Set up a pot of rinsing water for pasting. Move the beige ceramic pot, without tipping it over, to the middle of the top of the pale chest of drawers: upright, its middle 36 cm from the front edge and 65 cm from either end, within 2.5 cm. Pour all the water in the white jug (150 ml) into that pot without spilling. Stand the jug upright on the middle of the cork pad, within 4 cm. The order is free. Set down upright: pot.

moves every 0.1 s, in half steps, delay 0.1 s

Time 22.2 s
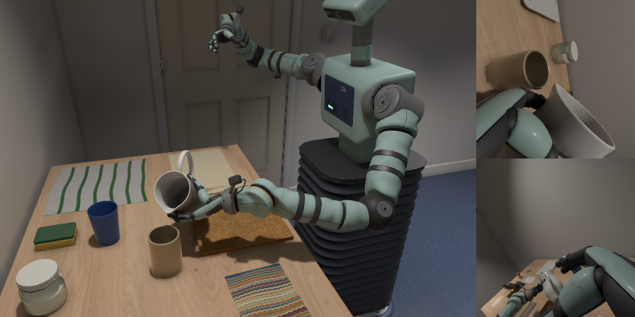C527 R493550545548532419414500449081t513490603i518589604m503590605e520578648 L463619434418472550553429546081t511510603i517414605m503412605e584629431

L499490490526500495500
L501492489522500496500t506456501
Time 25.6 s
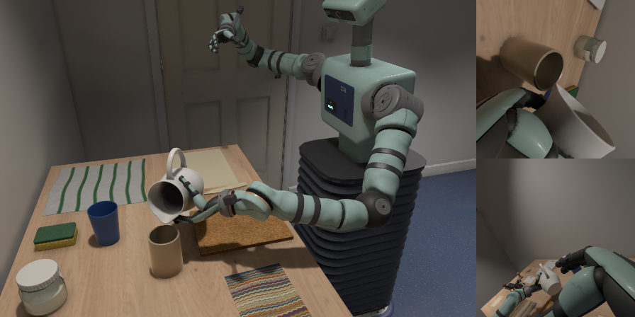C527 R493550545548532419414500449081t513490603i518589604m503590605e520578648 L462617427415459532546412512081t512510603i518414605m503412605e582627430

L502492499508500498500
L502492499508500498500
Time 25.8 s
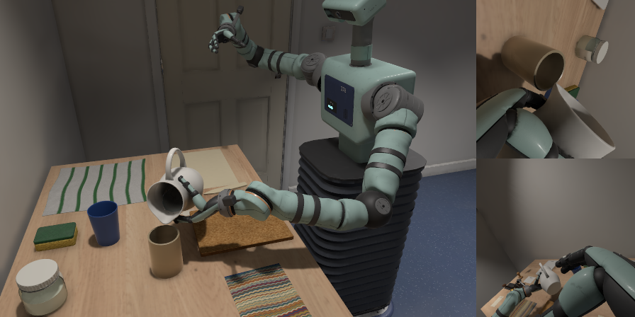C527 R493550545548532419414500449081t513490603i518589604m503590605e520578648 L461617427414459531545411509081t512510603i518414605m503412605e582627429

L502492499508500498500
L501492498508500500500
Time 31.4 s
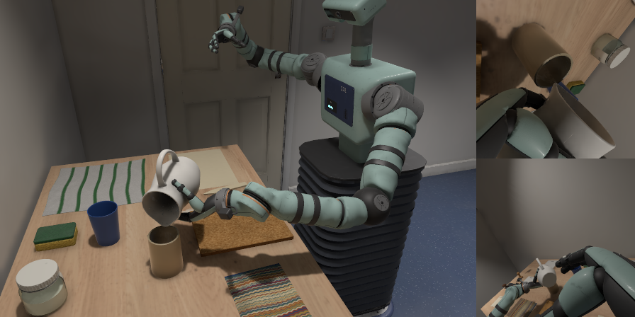C527 R493550545548532419414500449081t513490603i518589604m503590605e520578648 L461614423412457519540410484081t513509604i518414605m503412605e579624428

L505500517465500508500
L509500518465500510500
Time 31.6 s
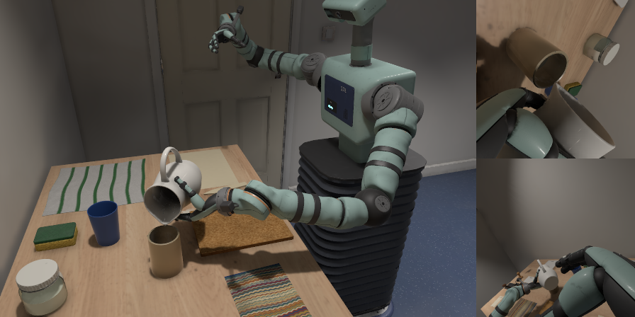C527 R493550545548532419414500449081t513490603i518589604m503590605e520578648 L461614425413458525543410496081t513509604i518414605m503411605e580624428

L512500519467502510500
L518500518467502510500
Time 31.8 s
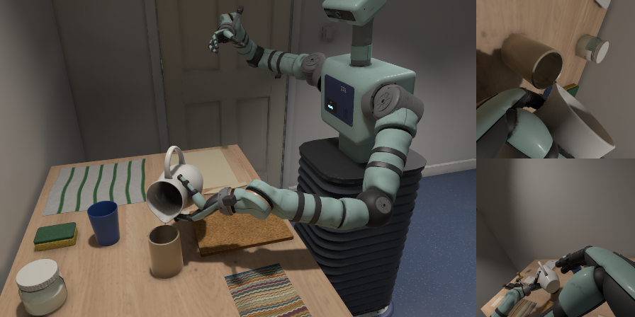C527 R493550545548532419414500449081t513490603i518589604m503590605e520578648 L462615426414458530545411506081t513509604i518414605m503411605e581626429

L524498518466504512500
L531498520464506513500
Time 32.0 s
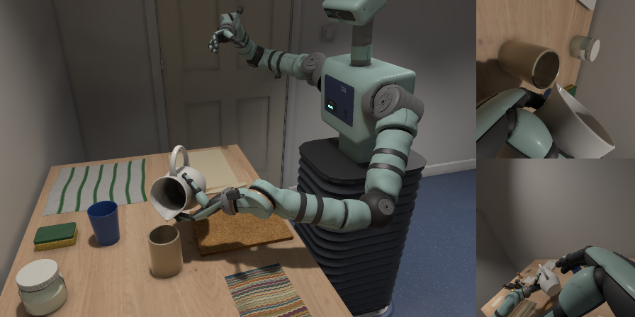C527 R493550545548532419414500449081t513490603i518589604m503590605e520578648 L464616429416460537550415520081t512509604i518414605m503411605e583627429

L537500520466506512500
L539500520467506514500
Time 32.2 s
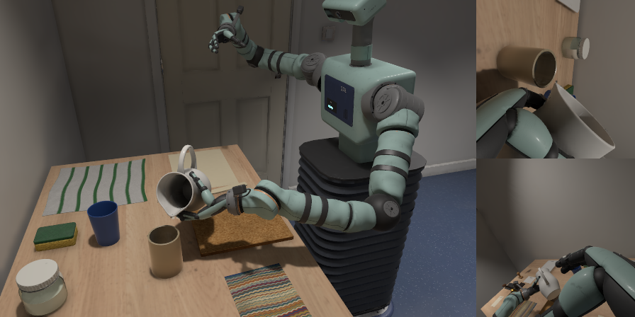C527 R493550545548532419414500449081t513490603i518589604m503590605e520578648 L467616431419462545554421530081t512509604i518414605m503411605e587628428

L539498520467508514500t503456501m501523499
L539498520467508514500
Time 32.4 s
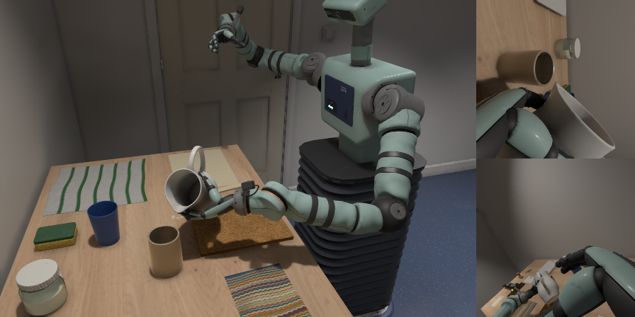C527 R493550545548532419414500449081t513490603i518589604m503590605e520578648 L472617434422464552559429539081t512509604i518414605m503411605e591630428

L539500520467506514500
L538500522466506512500
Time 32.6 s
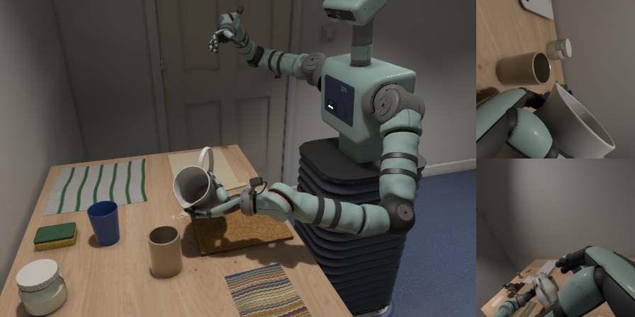C527 R493550545548532419414500449081t513490603i518589604m503590605e520578648 L476617436426467558563438546081t512509604i518414605m503411605e595630427

L538498522466508512500
L540498522467508514500t504456501
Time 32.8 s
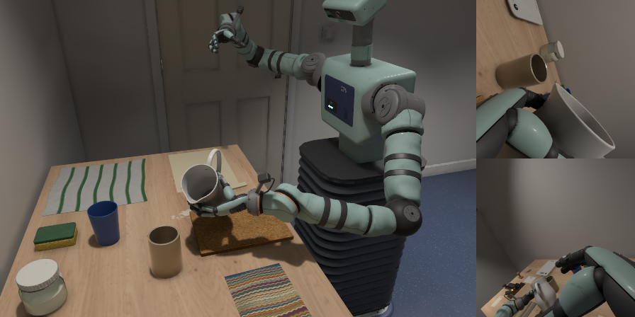C527 R493550545548532419414500449081t513490603i518589604m503590605e520578648 L480617438428473564567447552081t512509604i518414605m503412605e599631427

L540498522467508514500
L540498522467508514500
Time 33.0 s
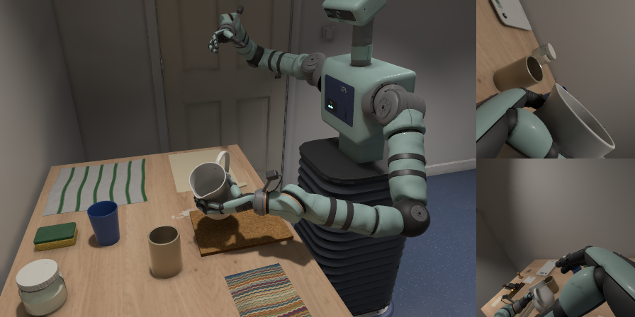C527 R493550545548532419414500449081t513490603i518589604m503590605e520578648 L484618441432478569571458557081t512509604i518414605m503412605e603630426

L538498522467508514500
L538496522464506513500
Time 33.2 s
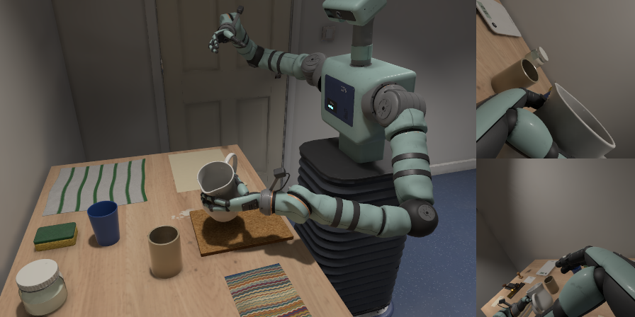C527 R493550545548532419414500449081t513490603i518589604m503590605e520578648 L489619443435484574575470559081t513509604i518414605m503412605e607630425

L538496522466506512500
L535500521470508513500
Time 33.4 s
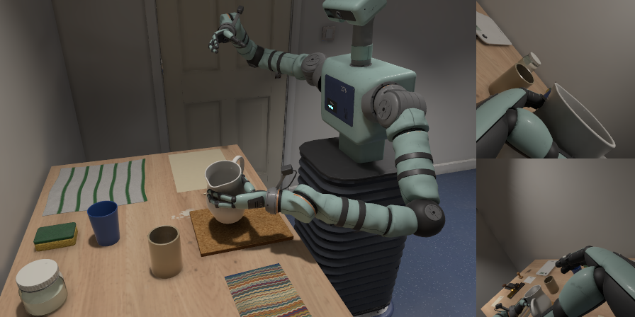C527 R493550545548532419414500449081t513490603i518589604m503590605e520578648 L492619445436489576576479561081t513509604i518414605m503412605e610629424

L530506518474506512500
L522512512481504508500
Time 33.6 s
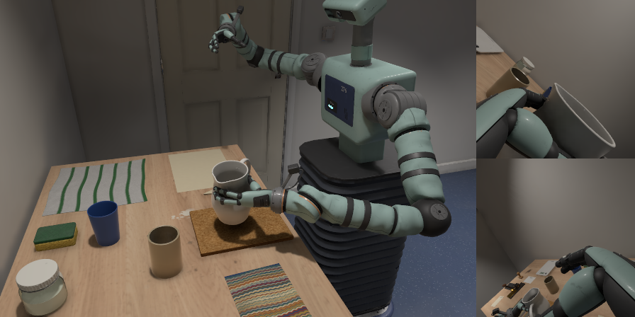C527 R493550545548532419414500449081t513490603i518589604m503590605e520578648 L496620447439497579579492561081t513509604i518414605m503412605e614629424

L513518509488502503500
L508522506494502502500
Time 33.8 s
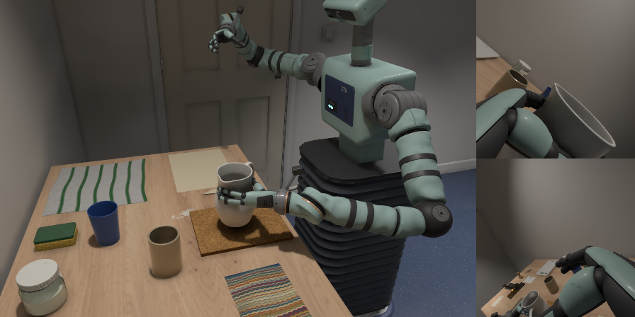C527 R493550545548532419414500449081t513490603i518589604m503590605e520578648 L498621448440500580580497560081t513509604i518414605m503412605e616631425

L503520503
L501512502
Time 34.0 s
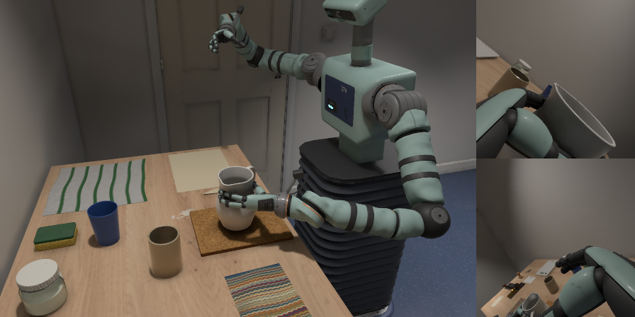C527 R493550545548532419414500449081t513490603i518589604m503590605e520578648 L499624449440502580580499560081t513509604i518414605m503412605e616633428

L502508501
hold
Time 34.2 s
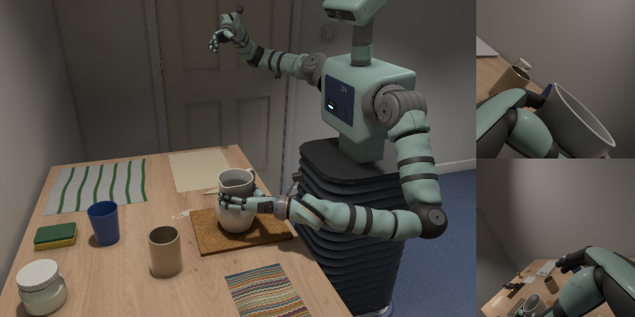C527 R493550545548532419414500449081t513490603i518589604m503590605e520578648 L499626449441502580580499559081t513509604i518414605m503412605e616635430

L502498499
hold
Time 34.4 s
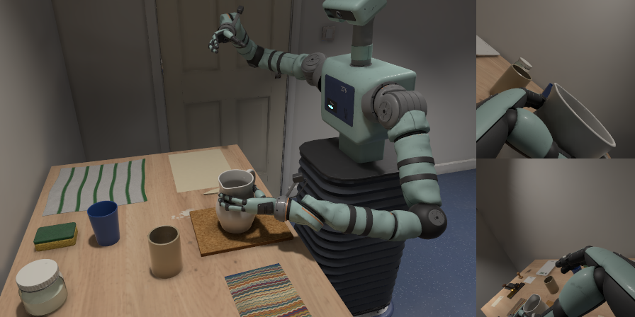C527 R493550545548532419414500449081t513490603i518589604m503590605e520578648 L499627449441502580580499559081t514509604i518414605m503412605e616636430

hold
Lt502467503i499522503m500517500
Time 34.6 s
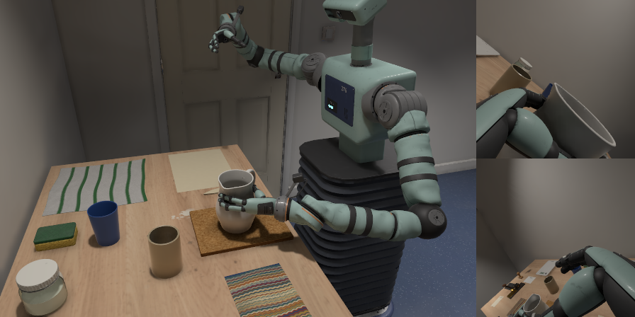C527 R493550545548532419414500449081t513490603i518589604m503590605e520578648 L499627449441502580580499559081t514509604i518414605m503412605e616636430

Lt501489503i499507502m500506501
Lt500501500i500499500m500499500
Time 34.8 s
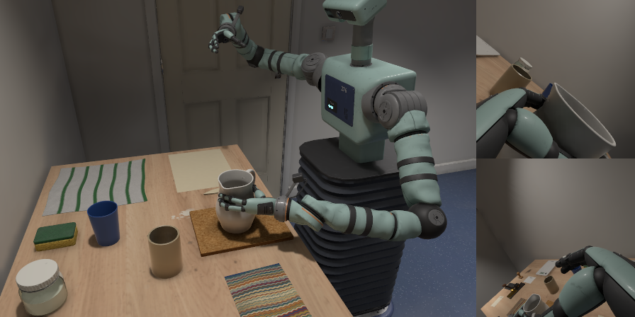C527 R493550545548532419414500449081t513490603i518589604m503590605e520578648 L499627449441502580580499560081t514510604i518414605m503412605e616636430

Li500499500m500499500
Lt500499500i500499500m500498500
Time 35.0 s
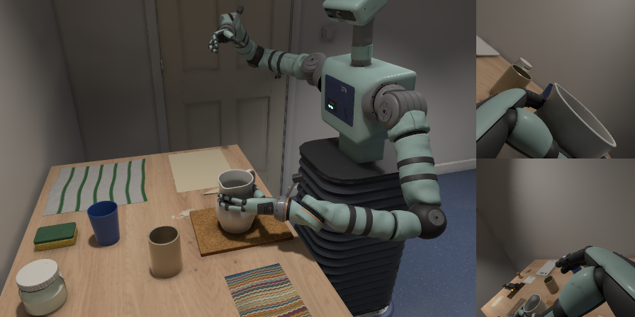C527 R493550545548532419414500449081t513490603i518589604m503590605e520578648 L499627449441502580580499559081t514513602i518411604m503410605e616636430

Lt500499500i500499500m500498499
Lt500503499i500496498m500495497
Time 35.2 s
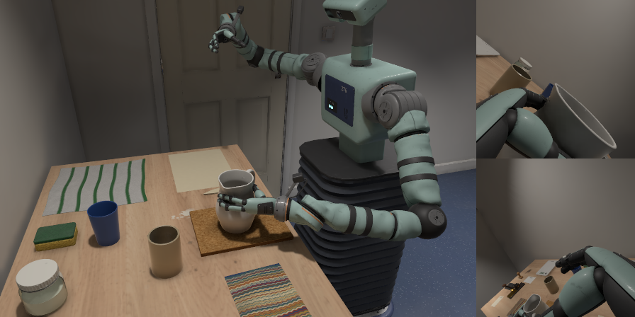C527 R493550545548532419414500449081t513490603i518589604m503590605e520578648 L499627449441502580580499559081t514513602i518410604m503409605e616636430

Lt498510495i500490494m500490494
Lt500513491i500485490m500489493
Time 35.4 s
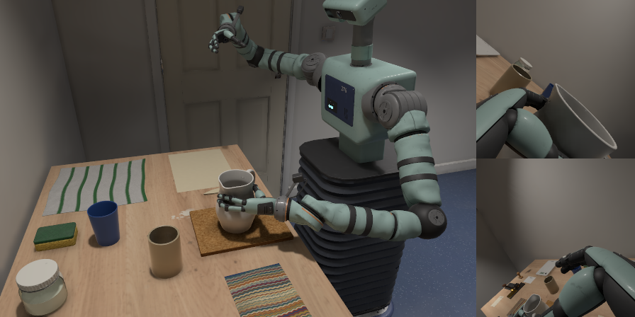C527 R493550545548532419414500449081t513490603i518589604m503590605e520578648 L499627449441502580580499560081t514513602i518410604m503408604e616636430

Lt501507495i500485489m501493496
Li500494495
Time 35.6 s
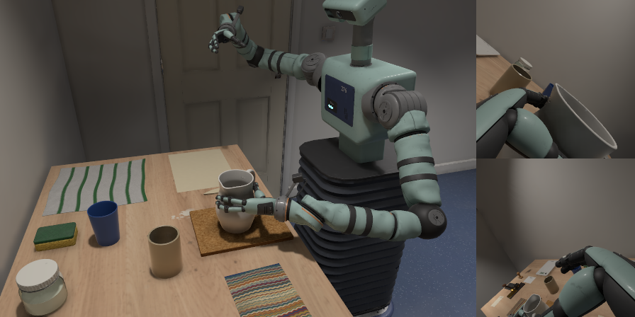C527 R493550545548532419414500449081t513490603i518589604m503590605e520578648 L499627449441502580580499559081t513524597i518400599m503399599e616636430

Lt499499500i500501500
Lt498499500
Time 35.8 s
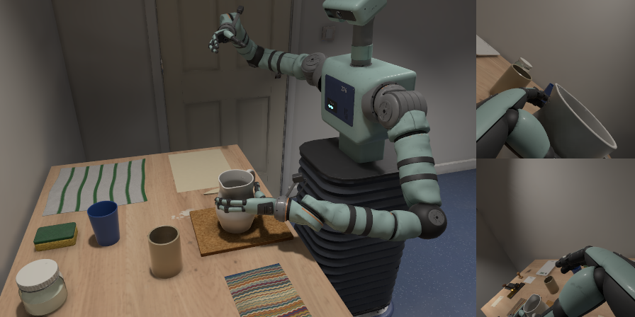C527 R493550545548532419414500449081t513490603i518589604m503590605e520578648 L499627449441502580580499559081t514523596i518396595m504398598e616636430

hold
hold
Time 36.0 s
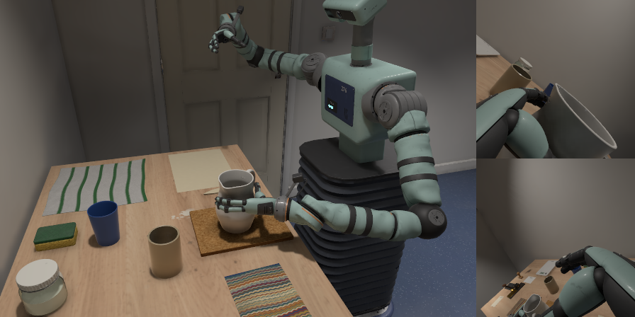C527 R493550545548532419414500449081t513490603i518589604m503590605e520578648 L499627449441502580580499559081t513523596i518398596m504398598e616636430

L505496496
L510496491
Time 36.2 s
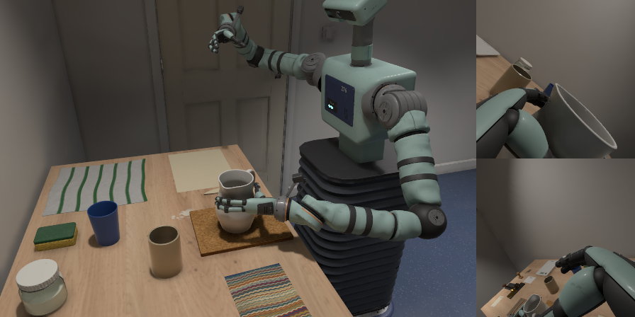C527 R493550545548532419414500449081t513490603i518589604m503590605e520578648 L499627449441502580580499559081t512523596i518399597m504398598e616636430

L520496482
L530496473
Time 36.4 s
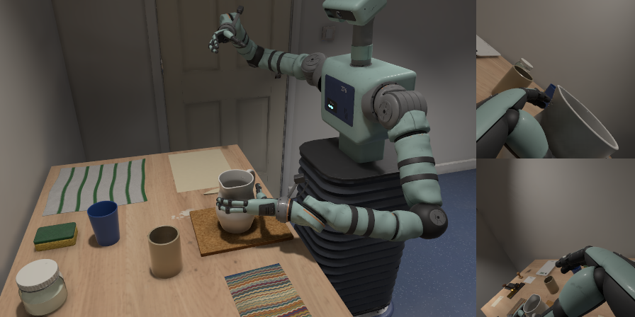C527 R493550545548532419414500449081t513490603i518589604m503590605e520578648 L499627448441502580580499559081t512523596i518399597m504398598e617636430

L539496462
L546494451
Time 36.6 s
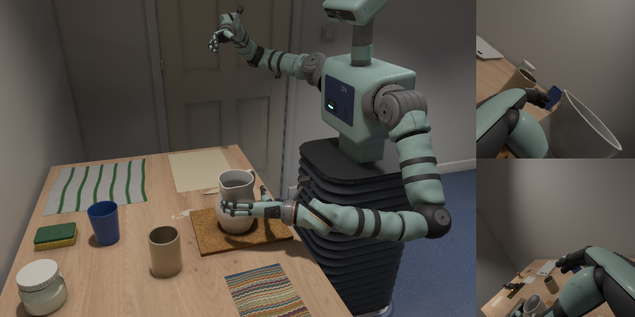C527 R493550545548532419414500449081t513490603i518589604m503590605e520578648 L503627444441502580580499559081t512523596i518399597m504398598e620636431

L548482449
L545470454
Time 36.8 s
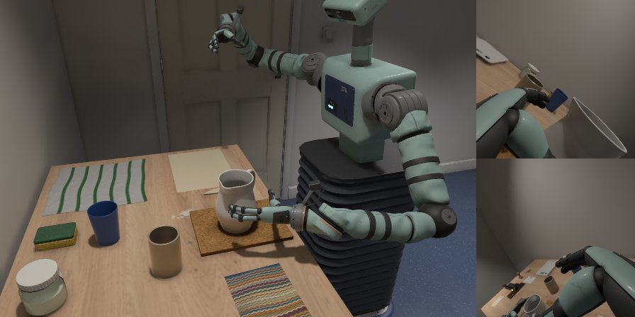C527 R493550545548532419414500449081t513490603i518589604m503590605e520578648 L509626438440502580580498560081t512523596i518399597m504398598e624637432

L535458463
L526452474
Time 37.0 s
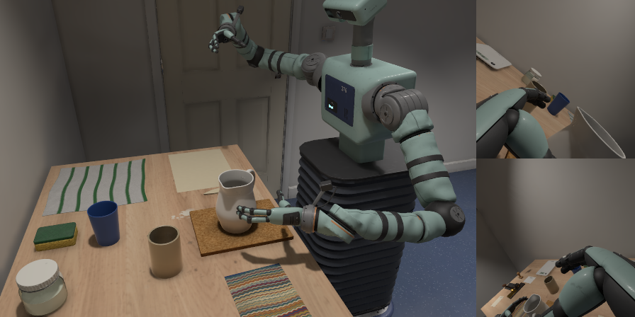C527 R493550545548532419414500449081t513490603i518589604m503590605e520578648 L513622433440502580580499560081t512523596i518399597m504398598e627635431

L516460485
L508472493
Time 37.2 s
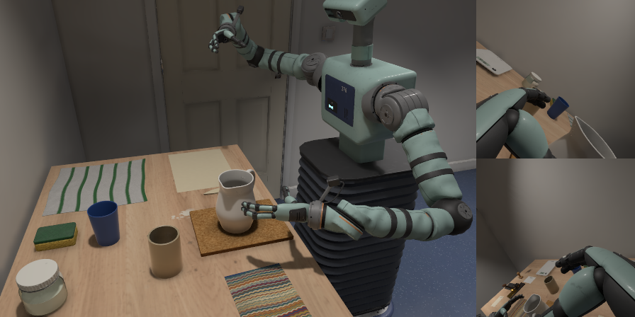C527 R493550545548532419414500449081t513490603i518589604m503590605e520578648 L515618430440502580580499560081t512523596i518399597m504398598e630632429

L505484496
hold
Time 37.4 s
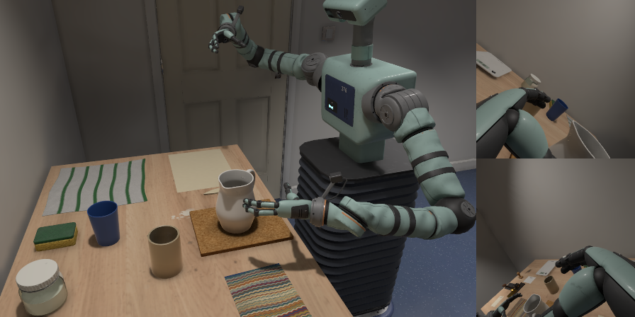C527 R493550545548532419414500449081t513490603i518589604m503590605e520578648 L516615429441502580580499560081t512523596i518399597m504398598e630630428

hold
hold
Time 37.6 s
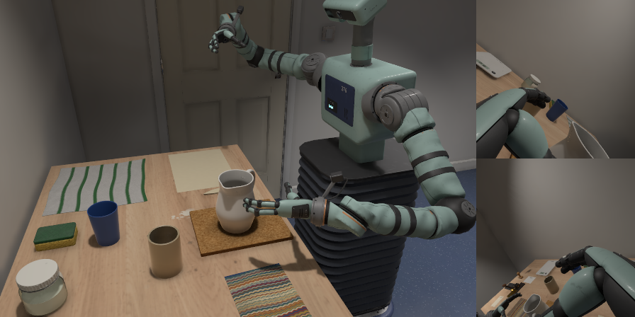C527 R493550545548532419414500449081t513490603i518589604m503590605e520578648 L516615429441502580580499560081t512523596i518399597m504398598e630630427

hold
hold
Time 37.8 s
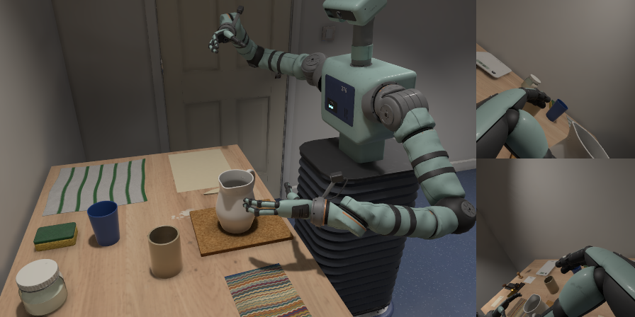C527 R493550545548532419414500449081t513490603i518589604m503590605e520578648 L516615429441502580580499560081t512523596i518399597m504398598e630630427

L501498502
hold
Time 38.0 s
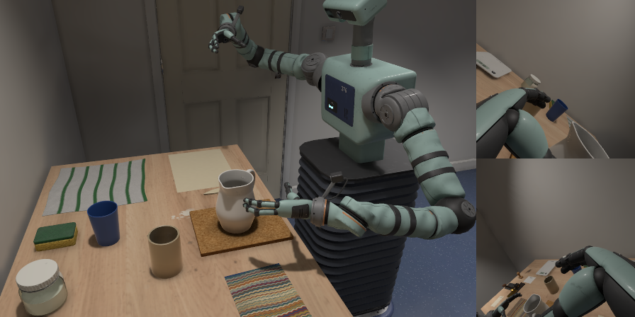C527 R493550545548532419414500449081t513490603i518589604m503590605e520578648 L516615429441502580580499560081t512523596i518399597m504398598e630630427

hold
hold
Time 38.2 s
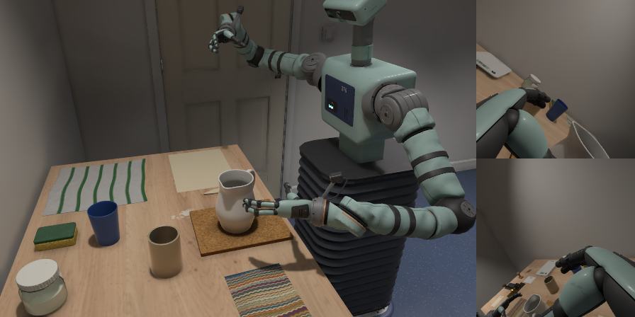C527 R493550545548532419414500449081t513490603i518589604m503590605e520578648 L516615429441502580580499560081t512523596i518399597m504398598e630630428

hold
hold
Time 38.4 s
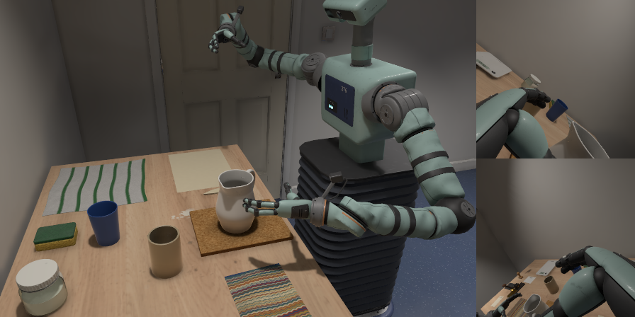C527 R493550545548532419414500449081t513490603i518589604m503590605e520578648 L516615429441502580580499560081t512523596i518399597m504398598e630630428

hold
hold
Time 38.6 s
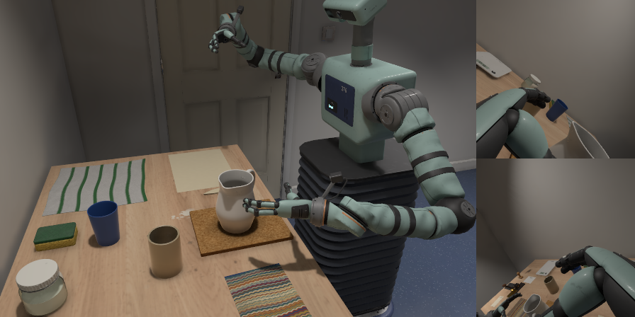C527 R493550545548532419414500449081t513490603i518589604m503590605e520578648 L516615429441502580580499560081t512523596i518399597m504398598e630630428

hold
hold
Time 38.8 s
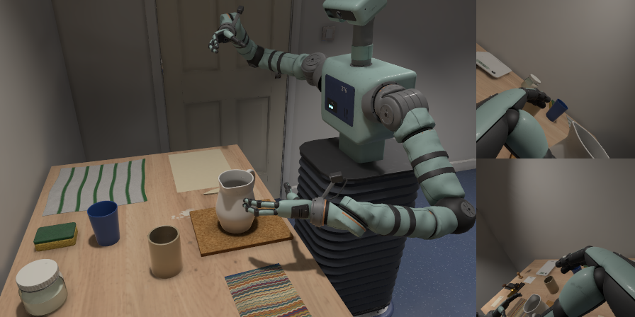C527 R493550545548532419414500449081t513490603i518589604m503590605e520578648 L516615429441502580580499560081t512523596i518399597m504398598e630630428

hold
hold
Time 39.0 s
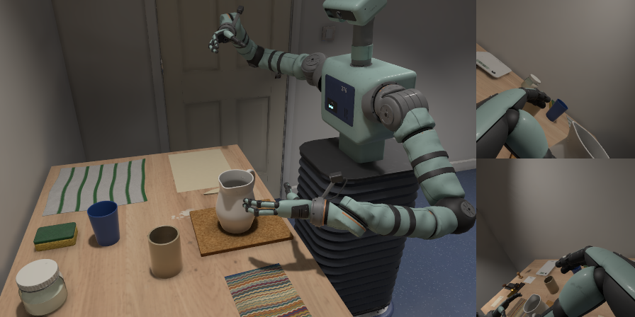C527 R493550545548532419414500449081t513490603i518589604m503590605e520578648 L516615429441502580580499560081t512523596i518399597m504398598e630630428

hold
hold
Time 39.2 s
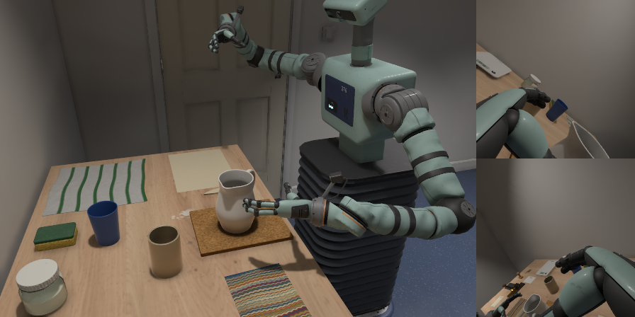C527 R493550545548532419414500449081t513490603i518589604m503590605e520578648 L516615429441502580580499560081t512523596i518399597m504398598e630630428

hold
hold
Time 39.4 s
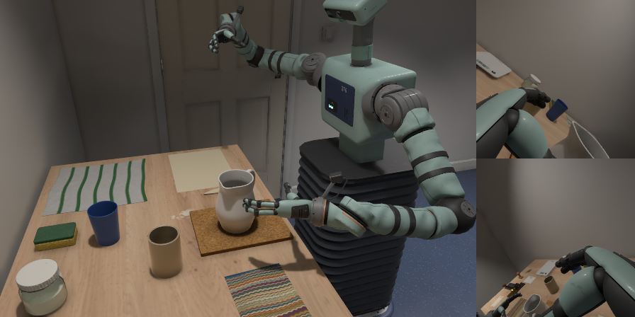C527 R493550545548532419414500449081t513490603i518589604m503590605e520578648 L516615429441502580580499560081t512523596i518399597m504398598e630630428

done
